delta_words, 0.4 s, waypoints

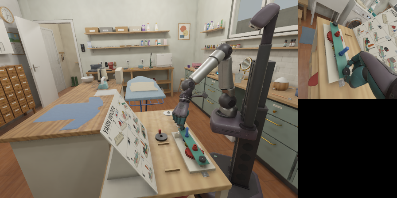R 172 415 688, 1 100 1, -53 1 -85, 7, tips 10 33 123, 16 66 125, 7 44 70, -10 41 61, -21 40 55. Base. Camera 469, -1 33 94, 100 4 0

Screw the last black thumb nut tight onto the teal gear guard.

R down 1 near 1 cw 31 close 7t514543475i510452471m500500497r500500497l500500497 B500500500
